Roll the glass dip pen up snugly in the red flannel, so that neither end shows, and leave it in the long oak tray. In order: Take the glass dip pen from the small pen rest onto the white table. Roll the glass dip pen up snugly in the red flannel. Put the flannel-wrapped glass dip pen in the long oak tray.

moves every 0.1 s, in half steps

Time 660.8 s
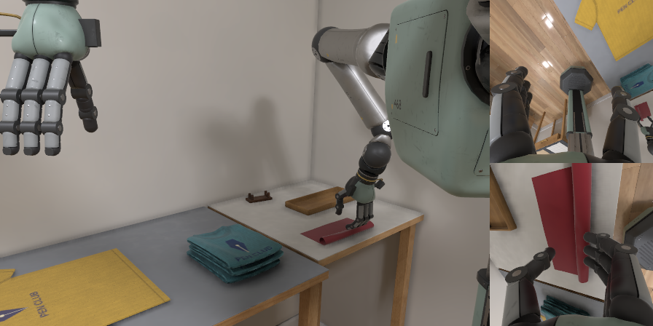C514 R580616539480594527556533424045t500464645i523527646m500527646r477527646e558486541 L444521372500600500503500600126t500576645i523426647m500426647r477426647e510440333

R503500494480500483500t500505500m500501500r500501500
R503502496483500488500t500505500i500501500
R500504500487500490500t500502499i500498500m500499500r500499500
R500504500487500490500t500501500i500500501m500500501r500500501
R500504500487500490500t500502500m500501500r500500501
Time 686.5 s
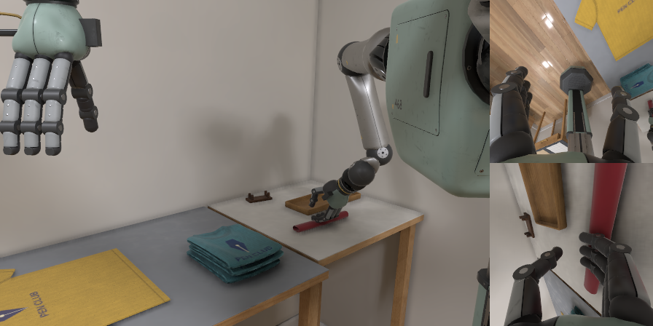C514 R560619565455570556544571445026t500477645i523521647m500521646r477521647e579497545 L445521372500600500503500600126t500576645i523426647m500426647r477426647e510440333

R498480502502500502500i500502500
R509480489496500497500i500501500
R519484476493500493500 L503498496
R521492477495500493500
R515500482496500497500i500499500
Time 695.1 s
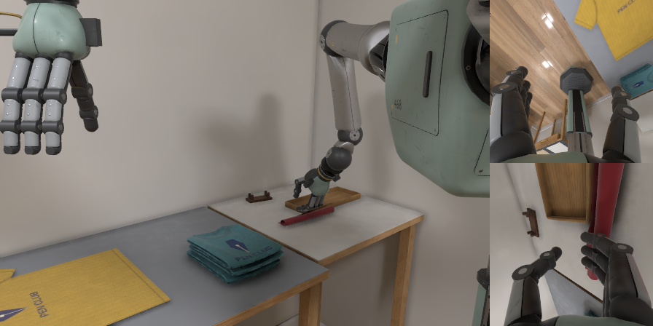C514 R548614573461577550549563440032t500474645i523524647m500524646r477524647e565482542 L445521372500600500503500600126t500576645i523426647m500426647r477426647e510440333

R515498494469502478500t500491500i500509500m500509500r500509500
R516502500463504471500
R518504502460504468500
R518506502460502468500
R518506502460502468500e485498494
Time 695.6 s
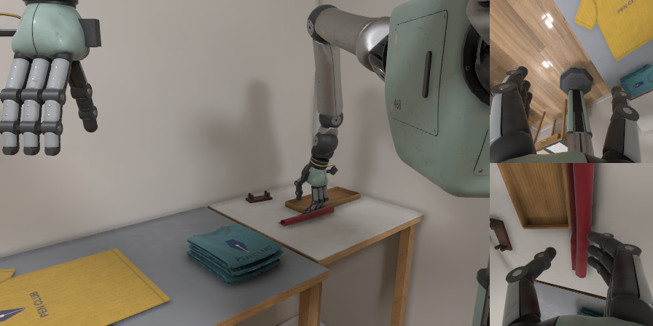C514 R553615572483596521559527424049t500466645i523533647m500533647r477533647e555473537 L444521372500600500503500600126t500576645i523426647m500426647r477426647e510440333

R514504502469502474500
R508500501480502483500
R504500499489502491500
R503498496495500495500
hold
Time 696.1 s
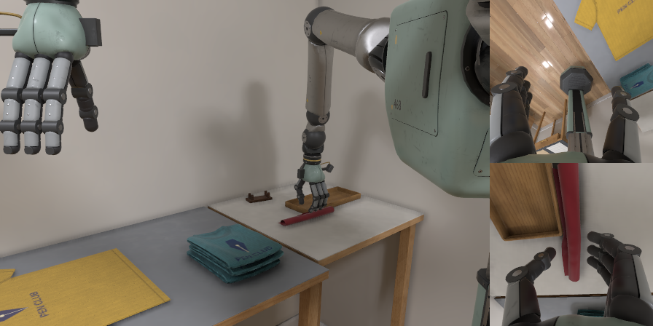C514 R555616572498600503560504420050t500466645i523533647m500533647r477533647e554474537 L444521372500600500503500600126t500576645i523426647m500426647r477426647e511440333

R504498499
hold
hold
R500512500498502500500
R500526500496504497500
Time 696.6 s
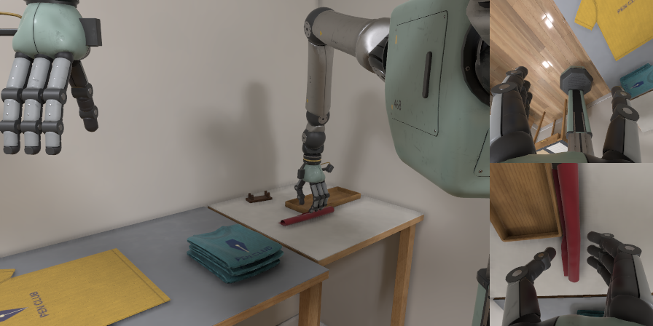C514 R555618572498600503560503420050t500466645i523533647m500533647r477533647e554475538 L445521372500600500503500600126t500576645i523426647m500426647r477426647e511440333

R500532500496504497500
R500530498
R502524498
R502518498
hold
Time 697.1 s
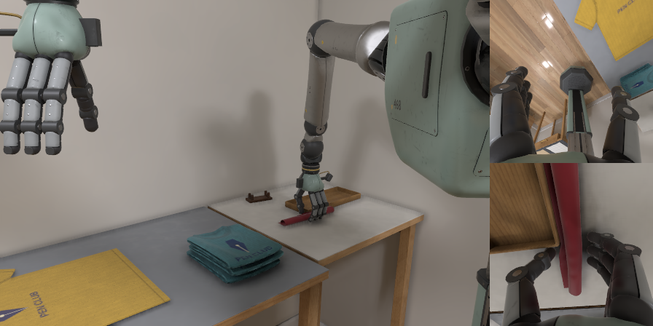C514 R555626572500600501558501419050t500466645i523533647m500533647r477533647e556483540 L444521372500600500503500600126t500576645i523426647m500426647r477426647e511440333

hold
R500498498
hold
R502498498t500502500i500498500m500498500r500498500
Rt500505500i500495500m500495500r500495500
R503498496t500505500i500495500
Rt500505500i500495500m500495500r500495500
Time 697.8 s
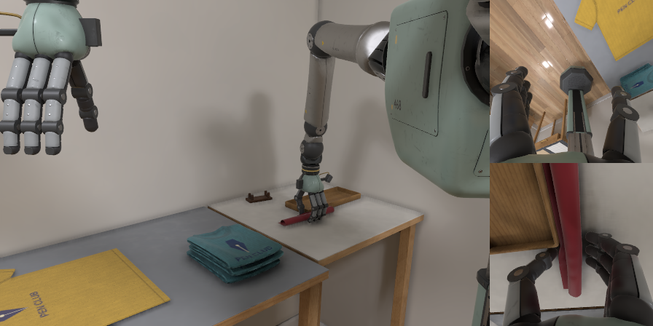C514 R555626572500600501558501419043t500469645i523530647m500530647r477530647e557483540 L444521372500600500503500600126t500576645i523426647m500426647r477426647e511440333

Rt500505500i500495500m500495500r500495500
Rt500505500i500495500m500495500r500495500
Rt500505500i500495500m500495500r500495500
Rt500505500i500495500m500495500r500495500
Rt500505500i500495500m500495500r500495500
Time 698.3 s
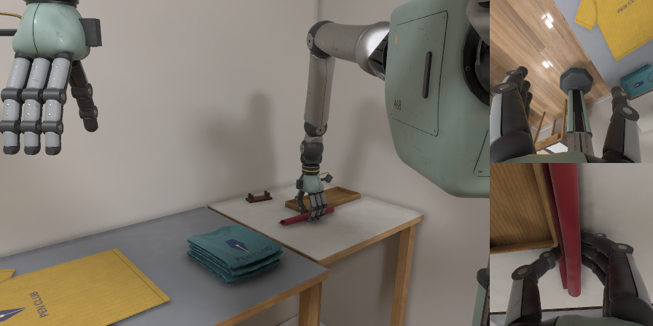C514 R555626572500600501558501419029t500475645i523522647m500523647r477523647e556483540 L444521372500600500503500600126t500576645i523426647m500426647r477426647e510440333

Rt500505500i500495500m500495500r500495500
Rt500505500i500495500m500495500r500495500
Rt500505500i500495500m500495500r500495500
Rt500505500i500495500m500495500r500495500
Rt500505500i500494500m500495500r500495500
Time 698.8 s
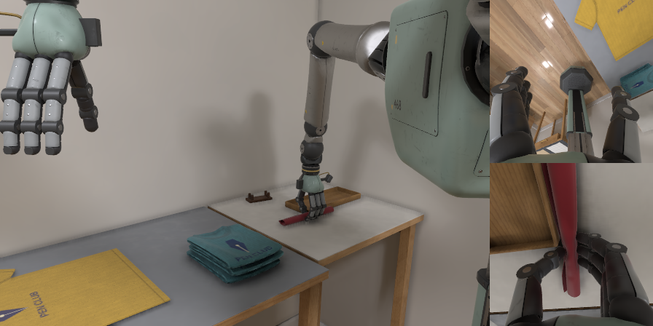C514 R555626572500600501558501419016t500482645i523515647m500516647r477516647e556483540 L444521372500600500503500600126t500576645i523426647m500426647r477426647e511440333

Rt500505500i500494500m500495500r500495500
Rt500506500m500495500r500495500
Rt500506498i500497499m500497499r500497499
Rt500509497i500495498m500496498r500496498
Rr500496498
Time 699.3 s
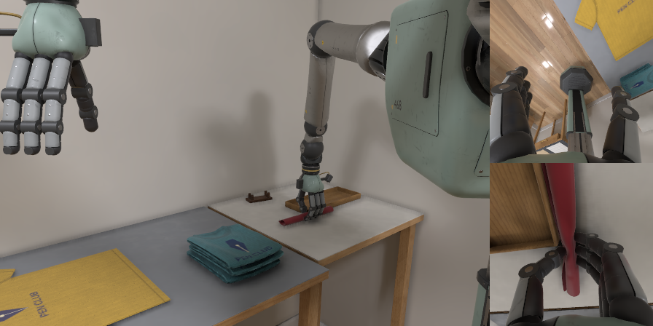C514 R555626572500600501558501419013t500482646i523513647m500513647r477514647e556483540 L445521372500600500503500600126t500576645i523426647m500426647r477426647e510440333

hold
R503500496
hold
R504500497
R505500495
Rm500496499
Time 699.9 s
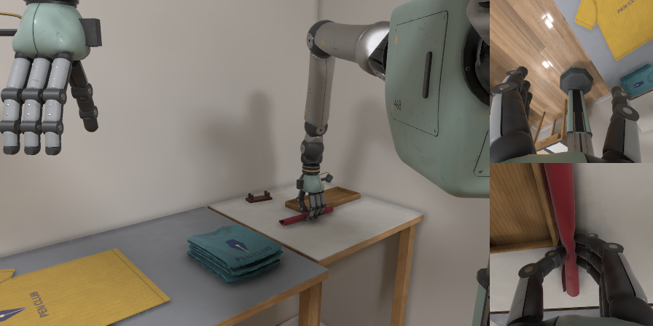C514 R555626571499600501558501419013t500482646i523513647m500513647r477514647e556483540 L444521372500600500503500600126t500576645i523426647m500426647r477426647e510440333

hold
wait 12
R504498497
R505496495
R505494495
R504490497
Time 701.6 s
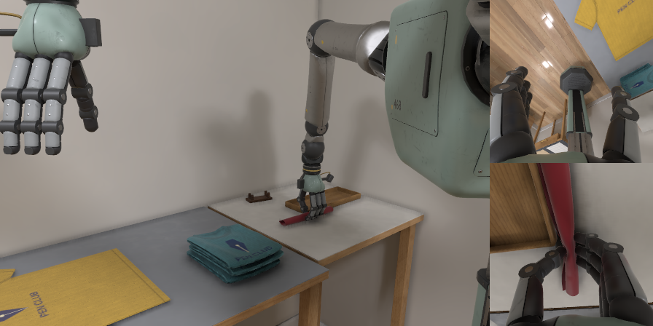C514 R556625571500600501558501419012t500483646i523513647m500513647r477514647e556482540 L444521372500600500503500600126t500576645i523426647m500426647r477426647e510440333

R503488496
R503488496
R503486496
R503484496
R503482496
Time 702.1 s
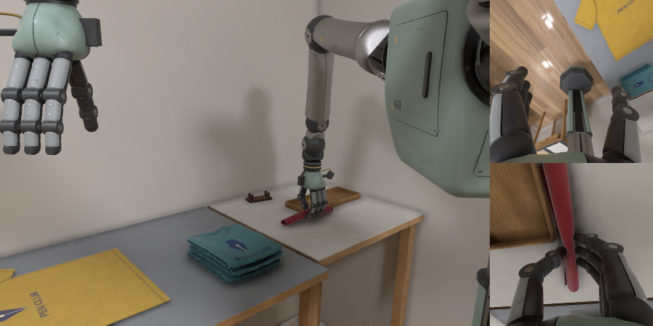C514 R556622570500600501558501419012t500483646i523513647m500513647r477514647e555479539 L444521372500600500503500600126t500576645i523426647m500426647r477426647e511440333

R503478496
R502474498
R502472498
R500474498
R502480498
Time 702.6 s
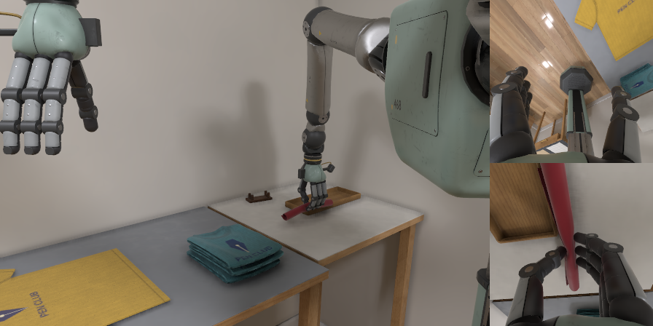C514 R556616570500600501558501419012t500483646i523513647m500513647r477514647e553474537 L444521372500600500503500600126t500576645i523426647m500426647r477426647e511440333

R502486498
R500490500
hold
hold
hold
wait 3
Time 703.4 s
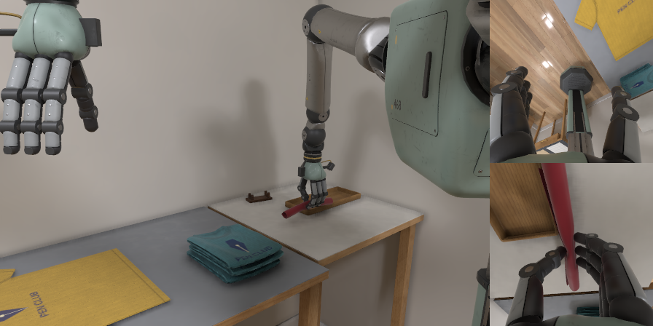C514 R556615571500600501558501419012t500483646i523513647m500513647r477514647e553473536 L444521372500600500503500600126t500576645i523426647m500426647r477426647e511440333

R505494505
R508492513
R514490528e515502506
R521488541
R529490554500498500500
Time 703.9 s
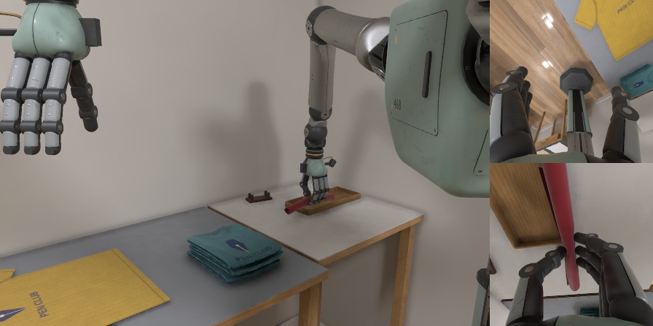C514 R559613578500600501558501419012t500483646i523513647m500513647r477514647e555473537 L444521372500600500503500600126t500576645i523426647m500426647r477426647e510440333

R538496565
R539498570498496500500
R543500570498496498500
R543500570500496498500
R543500570500496500500
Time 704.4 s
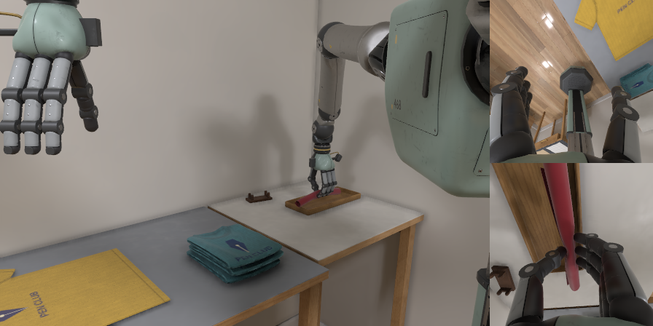C514 R570613598501600499561499421012t500483646i523513647m500513647r477514647e564483542 L444521372500600500503500600126t500576645i523426647m500426647r477426647e510440333

R541500568498496500500
R538500562
R530498546500498500500
R520498529
R511496511
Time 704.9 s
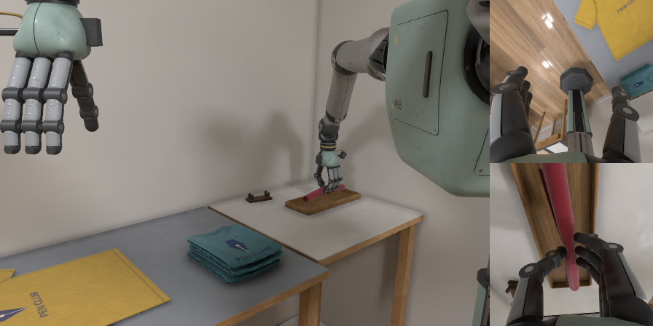C514 R577614611501600498563498422012t500483646i523512647m500513647r477514647e575495545 L445521372500600500503500600126t500576645i523426647m500426647r477426647e510440333

R504496503502500498500
R502496498
hold
hold
hold
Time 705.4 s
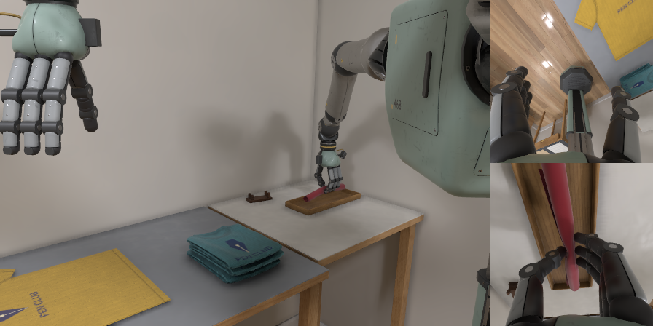C514 R577614611502600498563497422012t500483646i523512647m500513647r477514647e575496545 L444521372500600500503500600126t500576645i523426647m500426647r477426647e510440333

hold
hold
R501494494
hold
R501494496
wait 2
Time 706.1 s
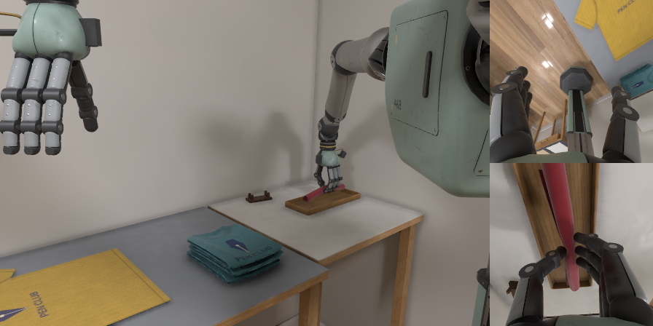C514 R577614611502600498563498422012t500483646i523512647m500513647r477514647e575495545 L444521372500600500503500600126t500576645i523426647m500426647r477426647e510440333

hold
R500506498503502504500
R500516500507502507500
R500526502509504507500
R497528504511504508500
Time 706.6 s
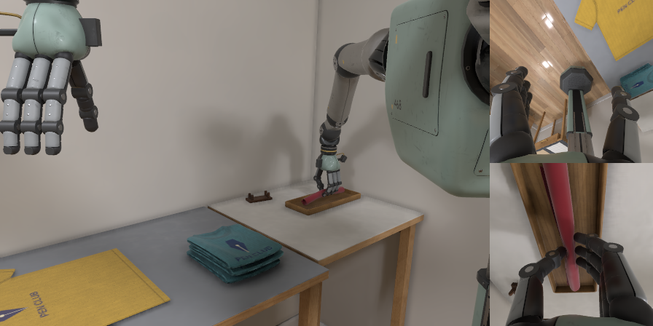C514 R576619612498600503561504421012t500483646i523512647m500513647r477514647e577497545 L445521372500600500503500600126t500576645i523426647m500426647r477426647e510440333

R500526502509504505500e524516503
R500520498e524518501
R501514496502500502500e520518501
R505506495
R503500494
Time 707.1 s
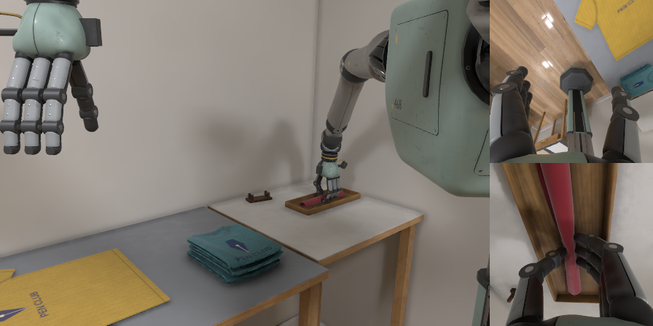C514 R576624613495600507560508421012t500483646i523512647m500513647r477514647e582501545 L445521372500600500503500600126t500576645i523426647m500426647r477426647e510440333

hold
hold
R503496496r500496499
Rt500504498i500499499m500499499r500499499
Rt500498499i500505500m500505500r500504500
Rt500493499i500509500m500509500r500508500
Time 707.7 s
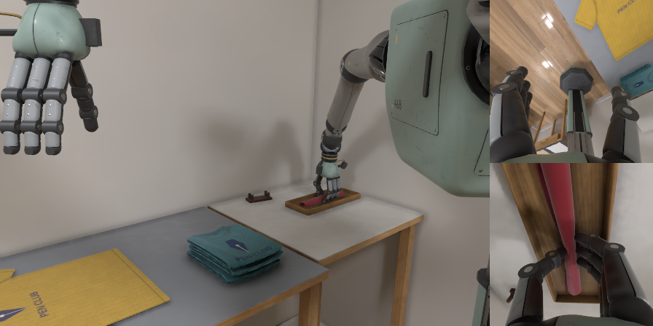C514 R576624613495600507560508421015t500482645i523515647m500516647r477516647e582501545 L445521372500600500503500600126t500576645i523426647m500426647r477426647e510440333

Rt500492499i500509499m500508500r500508500
hold
Rt500497500i500503500
hold
hold
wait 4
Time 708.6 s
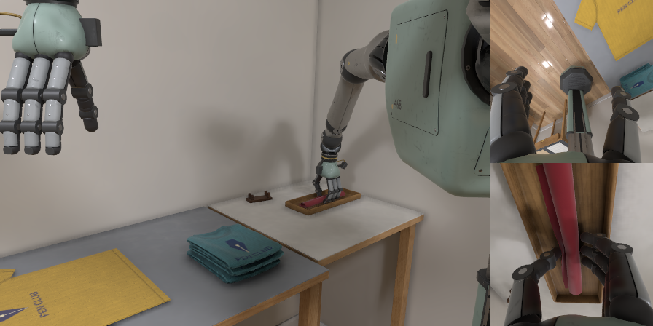C514 R576624613495600507560508421029t500476645i523523647m500522647r477523647e582501545 L444521372500600500503500600126t500576645i523426647m500426647r477426647e510440333

R503490496
R501484496
R501472496
R500462498504498503500
R502462500515498512500e486460500 Le497502508
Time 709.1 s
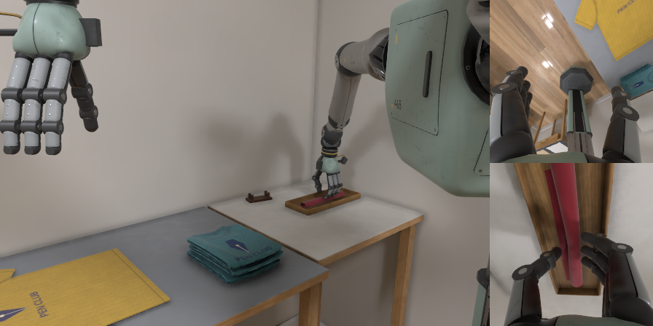C514 R576618613494599509561511421029t500476645i523523647m500522647r477523647e578496545 L444521372500600500503500600126t500576645i523426647m500426647r477426647e510440333

R504472499525498522500
R504484499533498528500
R506490503538498531500
R503492504542498534500
R503494504542498534500
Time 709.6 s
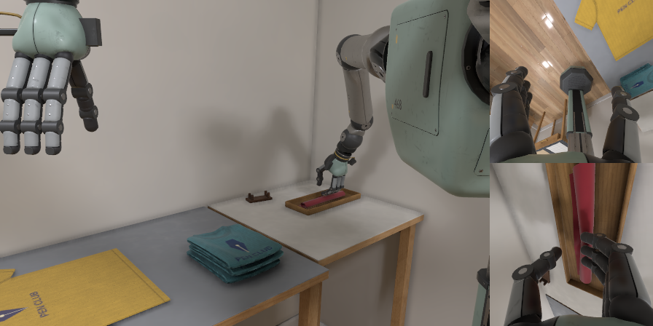C514 R576614615468586540553552433029t500476645i523523647m500522647r477523647e578492545 L445521372500600500503500600126t500576645i523426647m500426647r477426647e510440333

R504496503533498525500
R504496501524498517500
R502496498513498510500
R500498498505500505500
R500498498502500502500
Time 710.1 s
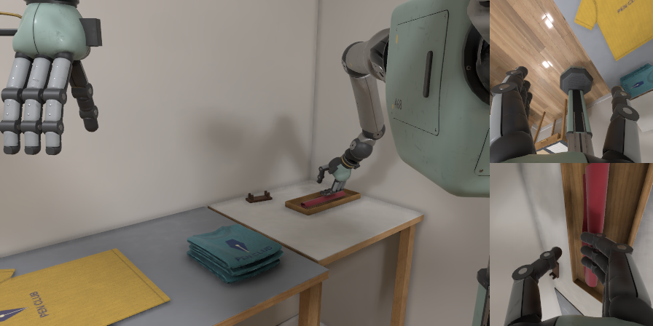C514 R575614615458574552547567442029t500476645i523523647m500522647r477523647e583496545 L445521372500600500503500600126t500576645i523426647m500426647r477426647e510440333

hold
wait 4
R502498500
hold
hold
hold
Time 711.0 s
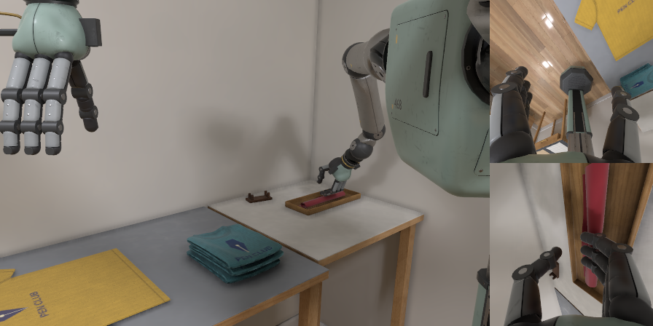C514 R575614616458574552547567442029t500476645i523523647m500522647r477523647e583497545 L444521372500600500503500600126t500576645i523426647m500426647r477426647e510440333

R504508497t500501500i500499500m500499500r500499500
R509518495
R509518495
R504512497r500499500
R493504507
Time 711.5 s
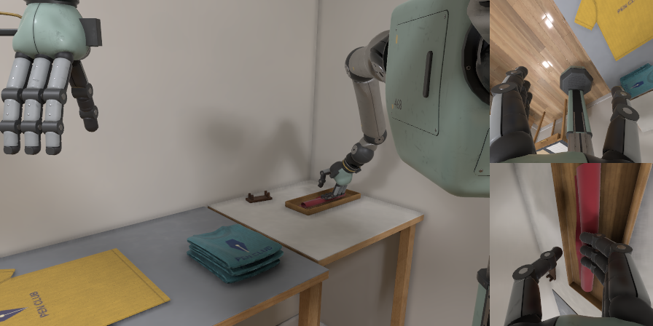C514 R577618615458574552547567442027t500476645i523522647m500522647r477522647e585500545 L445521372500600500503500600126t500576645i523426647m500426647r477426647e510440333

R488500517
R485498518502502500500
R483498520504502503500
R483498520504500503500
R485498518504500503500
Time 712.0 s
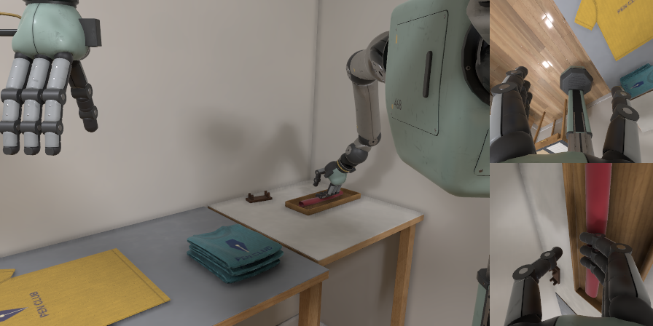C514 R572618621457573554546568443027t500476645i523522647m500521647r477521647e587502545 L444521372500600500503500600126t500576645i523426647m500426647r477426647e510441333

R488498515505500505500
R490496513507500505500
R495490507
R500478502502500502500r500501500
R504468497498500500500
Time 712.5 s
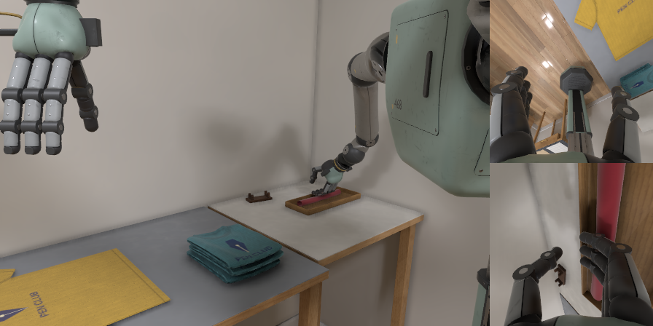C514 R569616624455570556544572446027t500476645i523521647m500521647r477521647e587503544 L445521372500600500503500600126t500576645i523426647m500426647r477426647e510441333

R505464493494500497500
R503476494
hold
hold
R502498498
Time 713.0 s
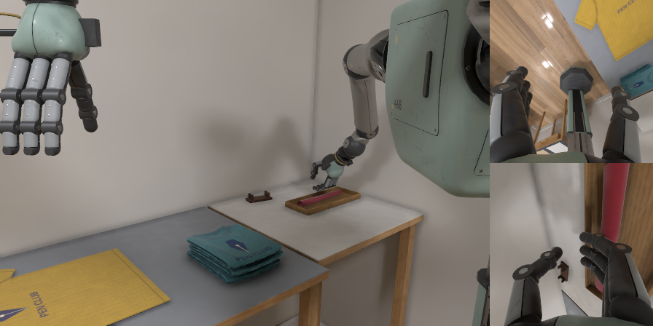C514 R570611623456572554545570444027t500476645i523521647m500521647r477522647e584498545 L444521372500600500503500600126t500576645i523426647m500426647r477426647e510440333

R503496496500500498500t500499500i500502500m500502500r500501500
R509486489501500492500t500495500i500505500m500506500r500505500
R517472480502502484500t500492500i500508500m500509500r500508500
R524458469501504474500t500489500i500510500m500510500r500510500
R529450461500504468500t500488500i500511500m500511500r500511500
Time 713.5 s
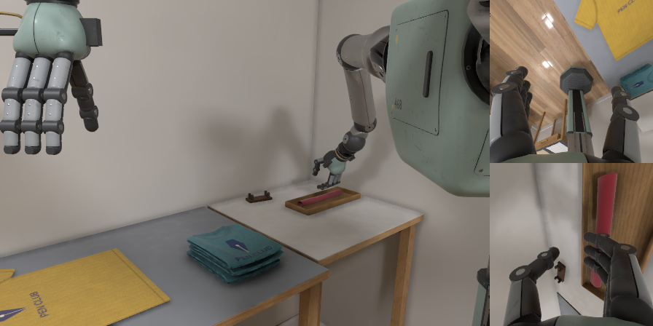C514 R573607620466576555552565444042t500470645i523529647m500529647r477529647e577489544 L445521372500600500503500600126t500576645i523426647m500426647r477426647e510440333

R536444458501504464500t500489500i500510500m500510500r500510500
R538444457501506464500t500493500
R536446458501506464500
R535448460501504464500
R528458467500504472500
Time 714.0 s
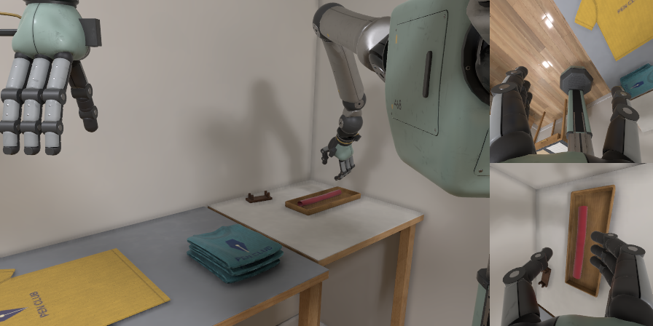C514 R583593609494582557568545442061t500460645i523538647m500539647r477539647e558470537 L444521372500600500503500600126t500576645i523426647m500426647r477426647e510440333

R519470476501504480500
R512484487499502490500
hold
R504496499500500498500
Re504496501
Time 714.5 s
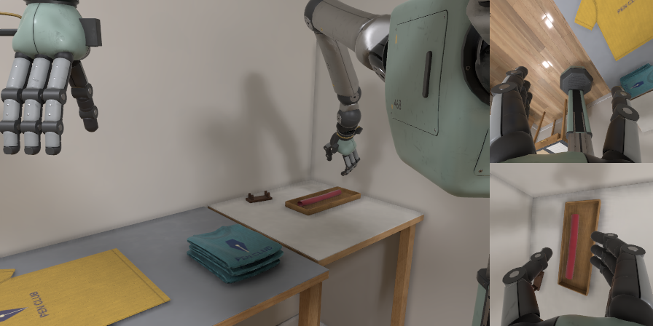C514 R586589606503582557571538441061t500460645i523539647m500539647r477539647e553467534 L445521372500600500503500600126t500576645i523426647m500426647r477426647e510440333

hold
hold
hold
hold
hold
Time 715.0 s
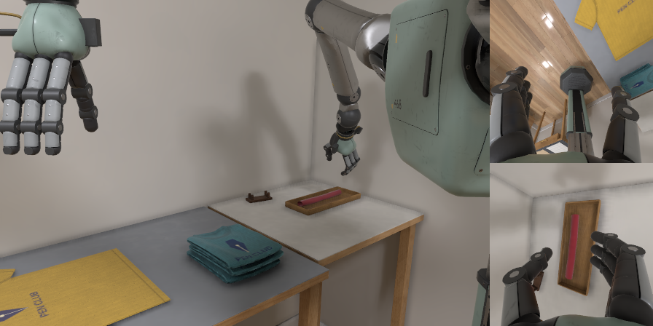C514 R586589606503582557571538441061t500460645i523539647m500539647r477539647e554466535 L444521372500600500503500600126t500576645i523426647m500426647r477426647e510440333

hold
hold
hold
hold
hold
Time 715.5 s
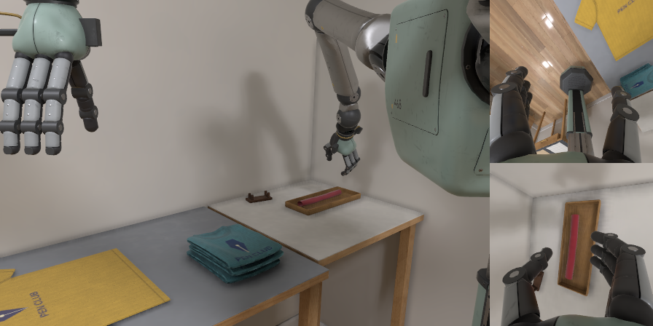C514 R586589606503582557571538441061t500460645i523539647m500539647r477539647e554466535 L444521372500600500503500600126t500576645i523426647m500426647r477426647e510440333

done
